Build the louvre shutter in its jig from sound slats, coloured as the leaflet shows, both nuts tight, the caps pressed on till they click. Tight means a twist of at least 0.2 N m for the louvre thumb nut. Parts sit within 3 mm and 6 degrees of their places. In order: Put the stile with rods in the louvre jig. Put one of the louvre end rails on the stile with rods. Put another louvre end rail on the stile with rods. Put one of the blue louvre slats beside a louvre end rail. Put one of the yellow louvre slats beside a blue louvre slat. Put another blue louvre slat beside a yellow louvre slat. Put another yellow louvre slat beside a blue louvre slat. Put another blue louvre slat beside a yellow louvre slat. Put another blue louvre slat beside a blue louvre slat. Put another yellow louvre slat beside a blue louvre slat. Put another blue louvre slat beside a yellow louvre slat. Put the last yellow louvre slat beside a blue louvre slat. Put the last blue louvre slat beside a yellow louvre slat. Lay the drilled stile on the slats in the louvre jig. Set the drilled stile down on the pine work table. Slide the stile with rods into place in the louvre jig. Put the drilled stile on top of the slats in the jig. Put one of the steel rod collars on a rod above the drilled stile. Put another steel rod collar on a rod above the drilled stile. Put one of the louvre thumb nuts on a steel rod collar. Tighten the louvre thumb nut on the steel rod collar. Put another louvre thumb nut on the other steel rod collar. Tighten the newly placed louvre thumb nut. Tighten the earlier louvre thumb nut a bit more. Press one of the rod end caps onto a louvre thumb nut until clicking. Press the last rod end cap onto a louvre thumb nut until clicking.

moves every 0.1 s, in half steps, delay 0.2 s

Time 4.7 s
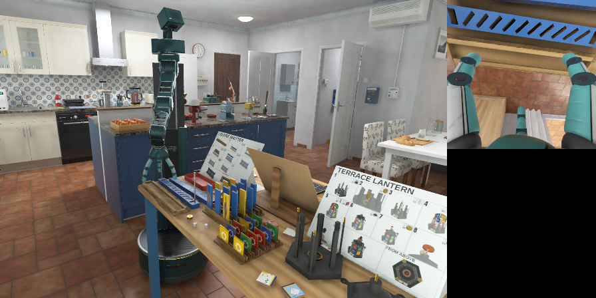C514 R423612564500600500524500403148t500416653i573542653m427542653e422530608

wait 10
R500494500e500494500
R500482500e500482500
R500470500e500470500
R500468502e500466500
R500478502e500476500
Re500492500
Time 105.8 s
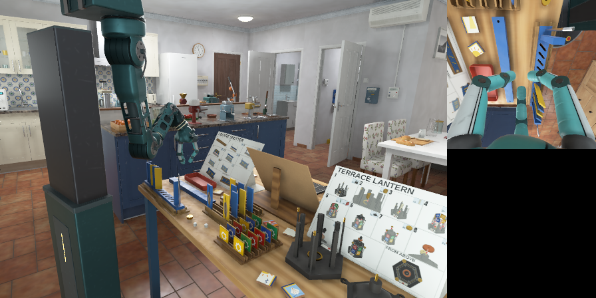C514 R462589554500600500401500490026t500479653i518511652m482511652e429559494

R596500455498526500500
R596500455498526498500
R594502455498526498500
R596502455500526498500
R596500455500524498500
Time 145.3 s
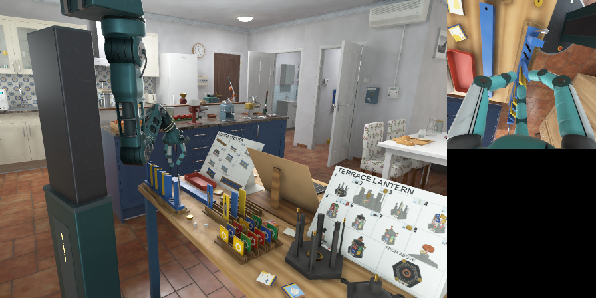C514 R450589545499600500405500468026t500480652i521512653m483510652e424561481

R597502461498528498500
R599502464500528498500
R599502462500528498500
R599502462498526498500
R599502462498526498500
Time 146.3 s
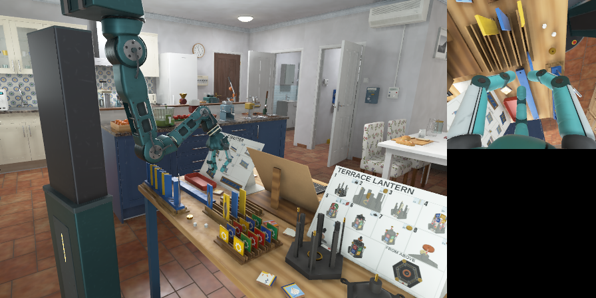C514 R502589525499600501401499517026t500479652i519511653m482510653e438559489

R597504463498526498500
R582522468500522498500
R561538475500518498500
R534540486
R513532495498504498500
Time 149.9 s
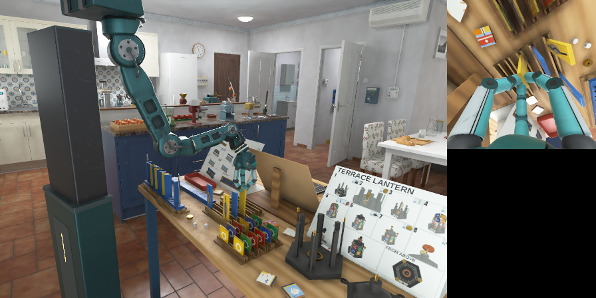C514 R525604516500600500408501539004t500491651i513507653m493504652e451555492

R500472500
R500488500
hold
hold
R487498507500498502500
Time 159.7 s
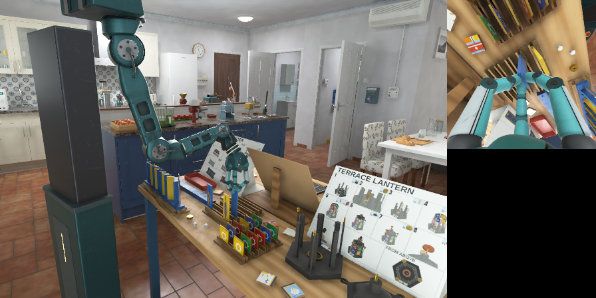C514 R517603509500600500408500539004t500491651i513507653m494504652e443558487

R498486500
hold
hold
hold
R493500511
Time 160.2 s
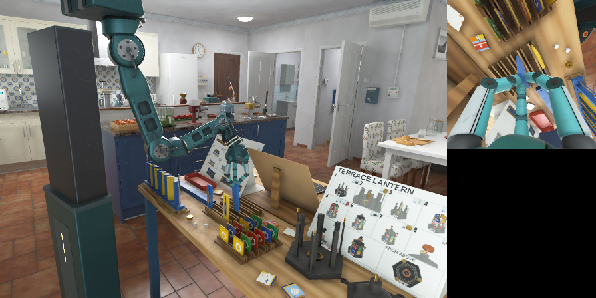C514 R517597509500600500408500539004t500491651i513507653m494504652e444558487

R485500524498502502500
R468500545
R454500563498500504500
R442500578497498506500
R439500585497500506500
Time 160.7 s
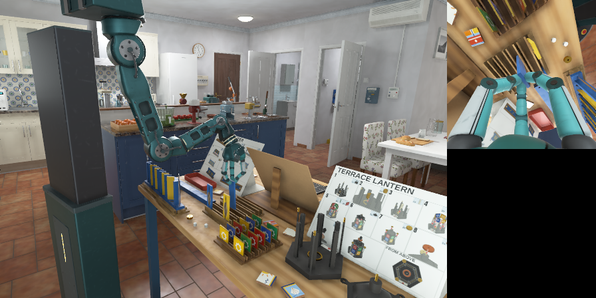C514 R511597518499600499408499540004t500491651i513507653m494504652e443558490

R439500587497500506500
R437500585495498505500
R428500576497492506500
R418498561498484504500
R416498532500474502500
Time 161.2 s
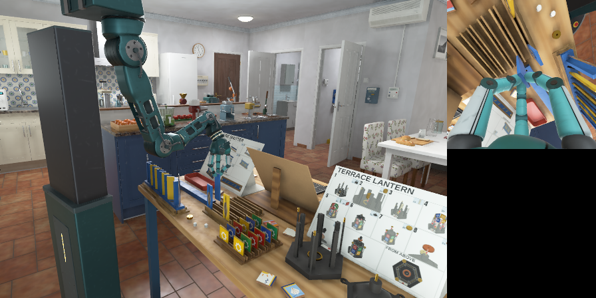C514 R493597539495600495407497537004t500491651i513507653m494504652e441556499

R419498506500466502500
R422498493500464502500
R423498491500462502500
R423498491502462502500
R424498493502462502500
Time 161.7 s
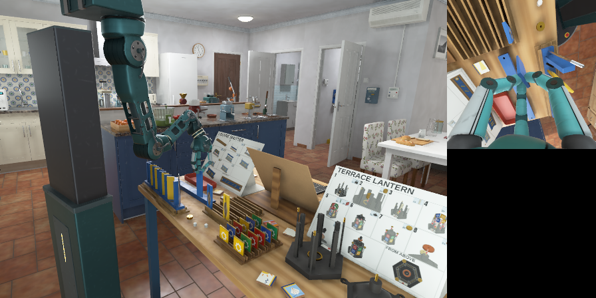C514 R472597542496600492400497509004t500491651i513507653m494504652e431559492

R424498493500462502500
R424498493500464502500
R425502491500464502500
R430506492500466500500
R456514495500478500500
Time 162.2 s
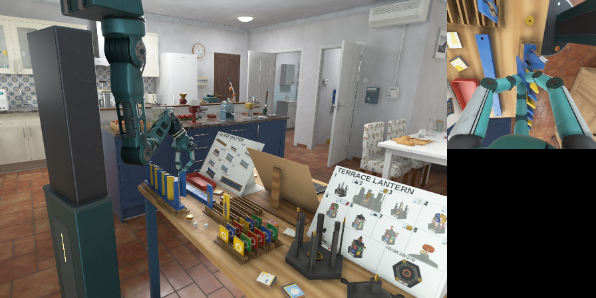C514 R452596540498600492403496475004t500491651i513507653m494504652e424561480

R480522498500490502500
R496518500
hold
hold
hold
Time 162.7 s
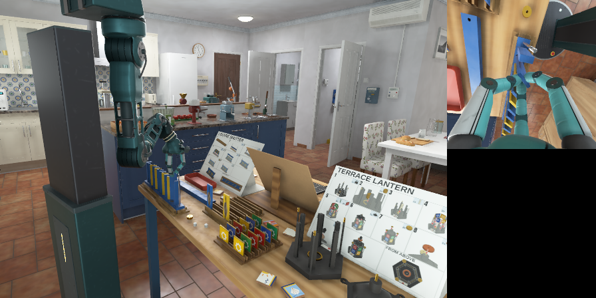C514 R446600540499600491406496465004t500491651i513507653m494504652e424561476

R500504500
R498510502
R498516500
R500518500
R500516500
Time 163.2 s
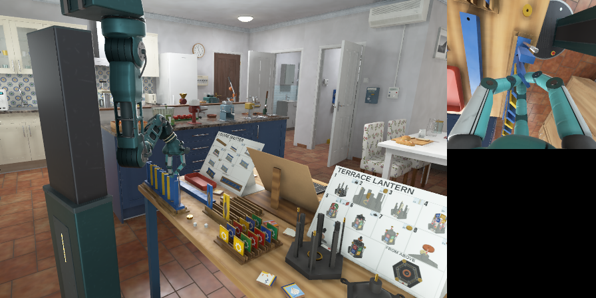C514 R446602540499600491406496465004t500491651i513507653m494504652e424561475

R500510500
hold
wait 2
R500500498t500504498i487493493m508495494
R500500496t500499500i493496496m502499498
R499500494t500494501i499500498m494503500
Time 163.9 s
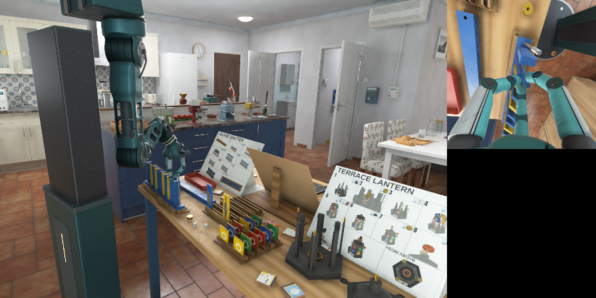C514 R446604540499600491406496465004t500491651i513507653m494504652e424561475

R499498494t500492502i502501499m492505501
R500490496502500500500t500492502m492505501
R502478502506498499500m494504501
R504464517510494499500t500493500i505503500m493504500
R508460535512490497500t500489500i510506500m490506500
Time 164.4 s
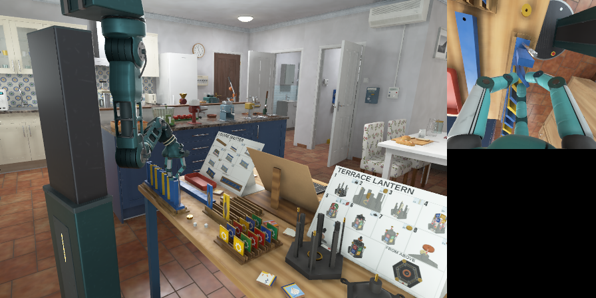C514 R446603539499600492406496465017t500483653i515508652m486508652e423561473

R515484560510486499500t500485500i514508500m487507500
R521518579504482500500t500484500i516509500m485509500
R524538587502482500500t500486500i513508500m487507500
R524544589502482500500
R522544587500482500500
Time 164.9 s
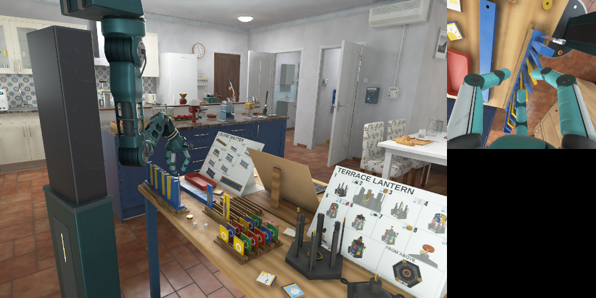C514 R449600553500600499411499454054t500464653i530517652m470517652e425560484

R522544585500482498500
R522548583502482498500
R521554577502482500500
R515562558502486500500
R508564535502492500500
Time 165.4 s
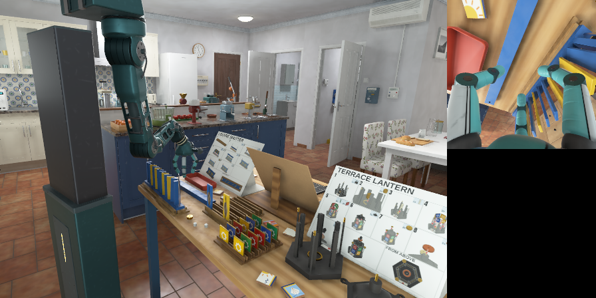C514 R455612575500600499420499440067t500458653i536521652m464521652e429557502

R504552517
R502534504
R500516500
hold
hold
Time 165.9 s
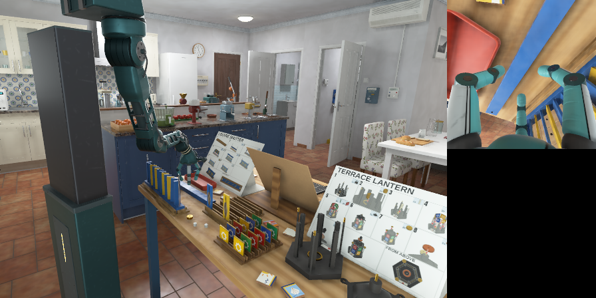C514 R457625582500600499423499436067t500458653i536521652m464521652e430555508

hold
R498512500
R498528498
R498544498
R498550498
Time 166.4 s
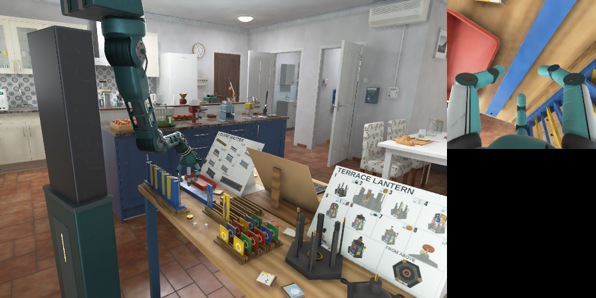C514 R457627582500600499423500436067t500458653i536521652m464521652e430555508

R498544498
R500530500
R500516500
hold
hold
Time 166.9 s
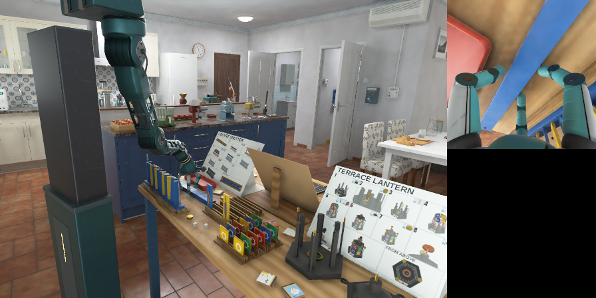C514 R457638582500600499423499436067t500458653i536521652m464521652e431553511

Rt500504500i498499500m502499500
Rt500506500i496498500m504498500
Rt500506500m504498500
Rt500506500i496498500m504497500
Rt500501499i496498500m504497500
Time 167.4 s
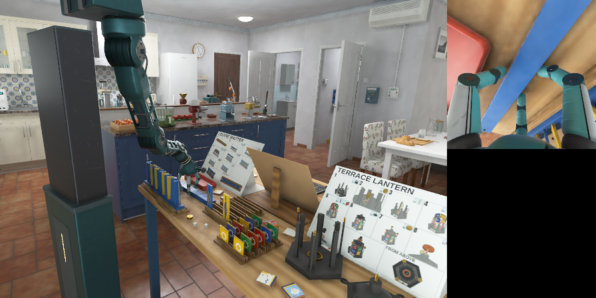C514 R457638582500600500423500436060t500463653i533519652m467519652e431553511

Ri496498500m504497500
Ri501500500m505497500
Ri501501500m505497500
Rt500500501m505497500
Rm506497499
Rt500501500i499500500m502499499
Rt500506498i494496498m506497497
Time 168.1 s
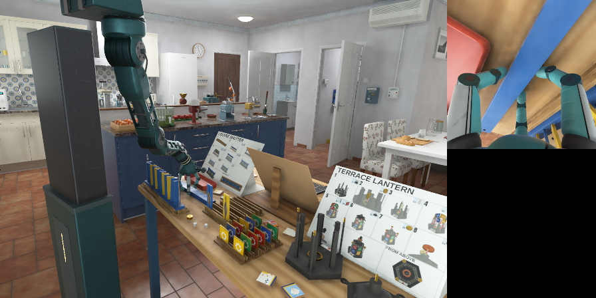C514 R456638581500600500423500436054t500461653i532518653m473515653e431553511

Rt500511497i488493497m510494496
Rt500513496i486492495m514492494
Ri490494497m513492495
R500492500t500514496
R500484500t500514496i495496498m508494497
R500472500i496496498m507494497
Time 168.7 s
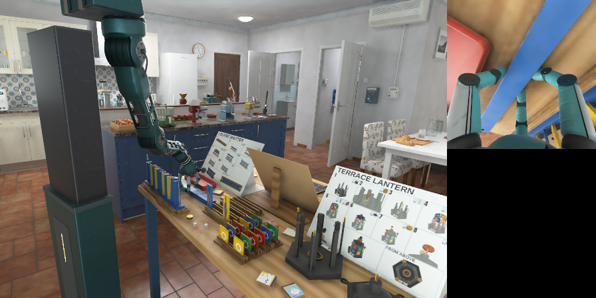C514 R457638581500600499423500436044t500462653i524514650m478513651e431553511

R500460500i496496498m507493497
R500448500i496495498m507493497
R500442500i496495498m507493497
R500454500i496494498m506492497
R500470502i497494498m506492497
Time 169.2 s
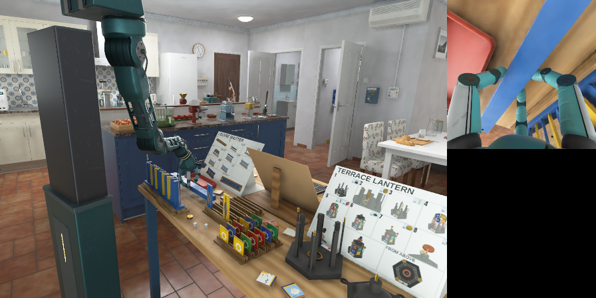C514 R457628581500600500423500436044t500462653i524514650m478513651e430555507

R500486500i497494498m506491497
Ri497493498m505491497
Ri497493498m505491497
R500500500t500515496i498493498m505491497
Ri498493499m504490498
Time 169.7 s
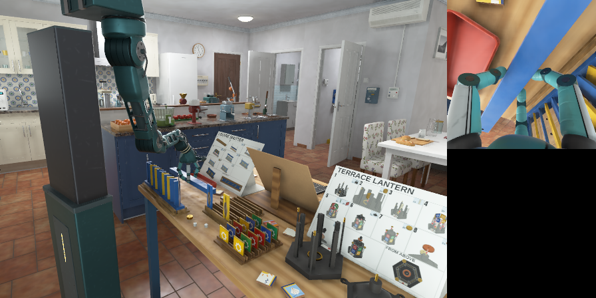C514 R457623581500600499423499436044t500462653i524514650m478513651e430555506

R500492500i498493499m504490498
R500480500i498493499m504490498
R500458500i498492498m504490497
R500430500i499492498m504490497
R498408500i499492498m504490497
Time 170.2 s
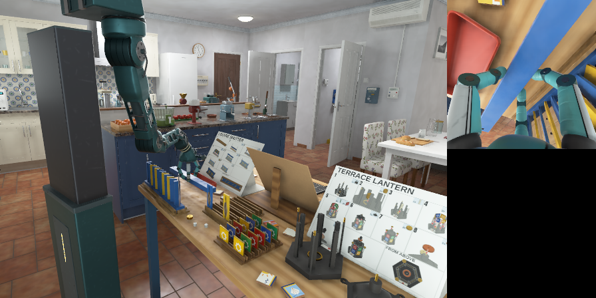C514 R457618582500600500423500436044t500462653i524514651m478513652e430555506

R496396498i499492498m504490497
R485396492500500500500i499492498m504490497
R466402482i499492499m504490497
R443424469500502498500i500492499m504490497
R423452456500502498500i500492499m504490497
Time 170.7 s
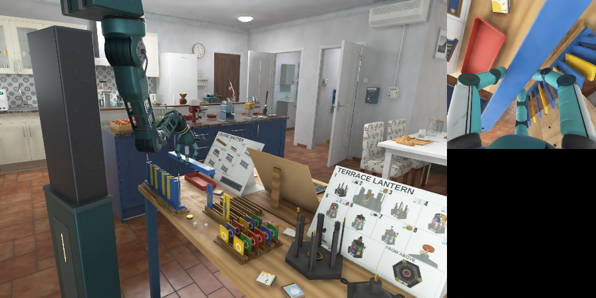C514 R453593580500600501423501436044t500462653i524514651m478513652e429555506

R411478451502502498500i499492498m504490497
R413492451502502498500i499492498m504490497
R419500454i499492498m504490497
R422502458500504500500i500492499m504490497
R438508466i500492499m504490497
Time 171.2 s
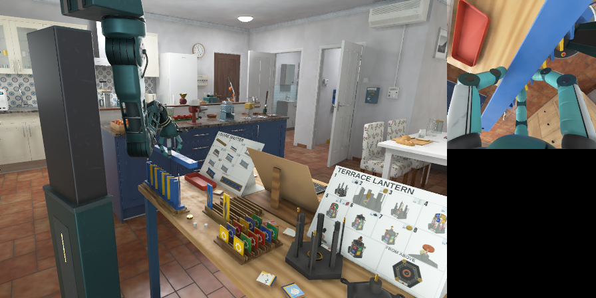C514 R432586568502600503422504438044t500462653i524514651m478513652e422558496

R464516480500502500500i500492499m504490497
R485516490i499492498m504490497
Ri499492498m504490497
R500502500i500492498m504490497
Ri500492499m504490497
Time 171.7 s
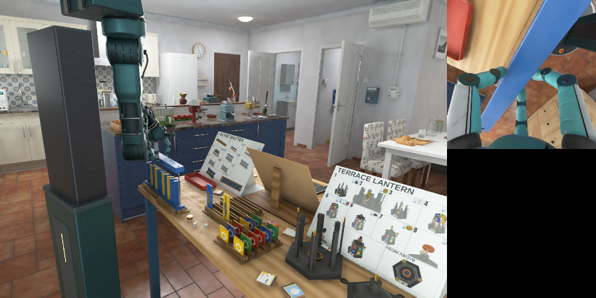C514 R423589563503600503421504439044t500462653i524514650m478513652e421559492

Ri500492499m504490497
R498500500i500492499m504490497
R498502500502500502500i500492499m504490497
R498504500504502502500i500492499m504490497
R498506498504502502500i500492499m504490497
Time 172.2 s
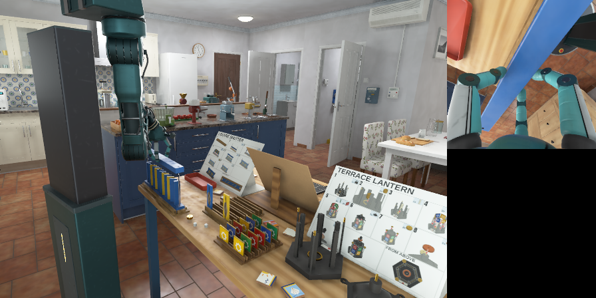C514 R423590563502600503421503439045t500462653i524514651m478513652e421559492

R498504498i500492499m504490497
R500502498502500500500i500492499m504490497
R500500500i500492499m504490497
Ri500492499m504490497
Ri500492499m504490497
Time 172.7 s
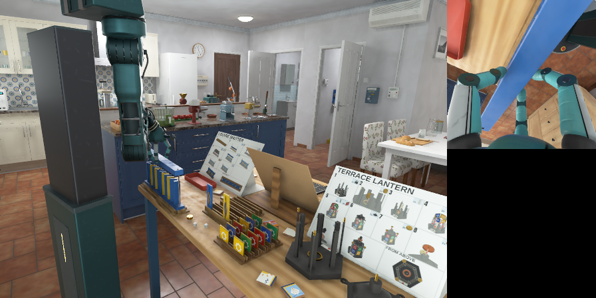C514 R423591563501600505420504440045t500462653i524514651m478513652e421560490

R500502500i500492499m504490497
R498506498502502502500i500492499m504490497
R498510498i500492499m504490497
R500512498i500492499m504490497
R500514498i500492499m504490497
R500514498i500492499m504490497
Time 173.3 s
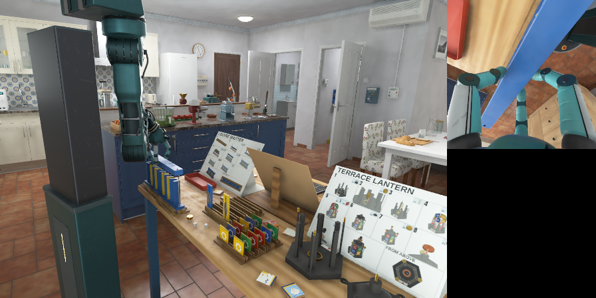C514 R422593563500600506420504440044t500462653i524514650m478513652e421560489

R500512500i501492499m504490497
R500510500i501493500m504490497
R500506498i501493500m504490497
Ri501493500m504490497
Ri501493499m504490497
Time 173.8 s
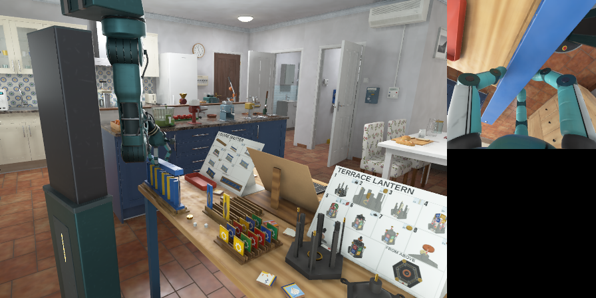C514 R422596563500600506420504440044t500462653i523513651m478513652e421560488

Ri501493499m504490497
Ri501493499m504490497
R500496498i501493500m504490497
R500488498i501493500m504490497
R500480498i501493500m504490497
R502474498i501493499m504490497
R502470498i501493499m504490497
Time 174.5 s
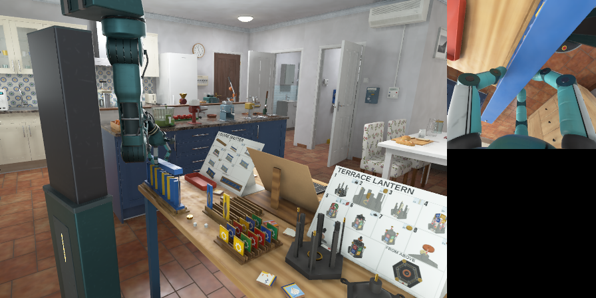C514 R422594563500600506420503440044t500462653i523513651m478513652e421560488

R502468502i501492499m504490497
R500468502i501492499m504490497
R500470502i501492499m504490497
R500476500i501492499m504490497
Ri501492499m504490497
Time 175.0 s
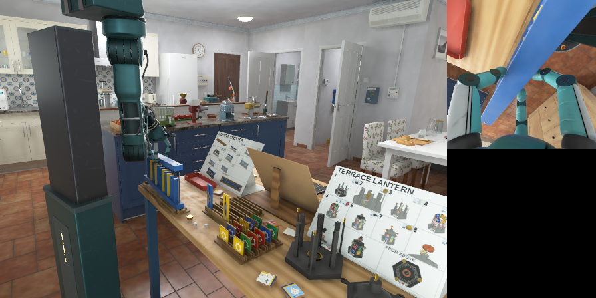C514 R423588563500600506420503441044t500462653i524514651m478513652e421560491

Ri501492499m504490497
R500496500i501492499m504490497
Ri501492499m504490497
Ri501492499m504490497
Ri501492499m504490497
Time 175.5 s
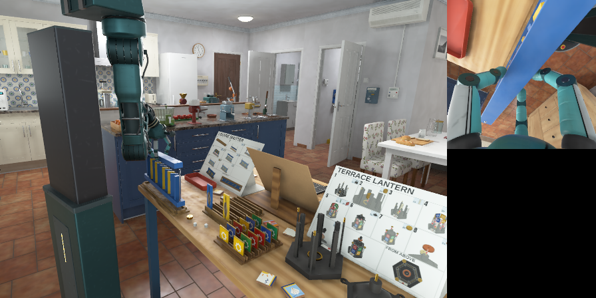C514 R423587563500600506420503441044t500462653i524514651m478513652e421559491

Ri501492499m504490497
Ri501492498m504490497
Ri500492498m504490497
Ri501492499m504490497
Ri501492499m504490497
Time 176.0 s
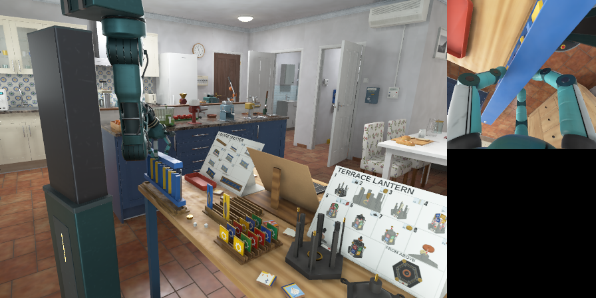C514 R423587563500600506420503441044t500462653i524514651m478513652e421559491

Ri501492499m504490497
Ri501492499m504490497
R500496498502500500500i501492499m504490497
R500498498i501492499m504490497
R500502498504500500500i501492499m504490497
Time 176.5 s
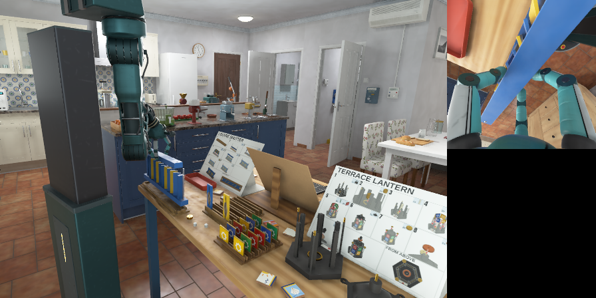C514 R423587563499600506420503441044t500462653i524514651m478513652e421560491

R502508498506500503500i501492499m504490497
R502512496507500505500i501492499m503490497
R502510496508498503500i501492499m503490497
R502506498506498501500i501492499m503490497
R502502498504500500500i501493499m503490497
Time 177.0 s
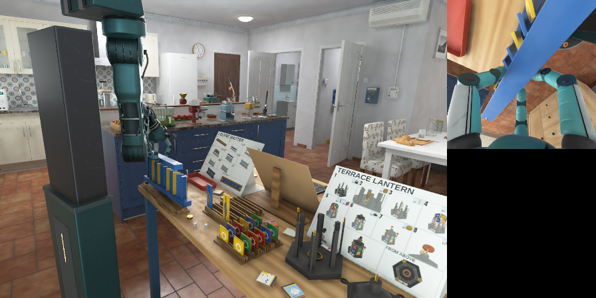C514 R423589563497599510420503440044t500462653i523514650m478513652e422560487

Ri501493499m503490497
Ri501493499m504490497
Ri501493500m503490497
R500494500502500500500i501493500m503490497
Ri501493500m503490497
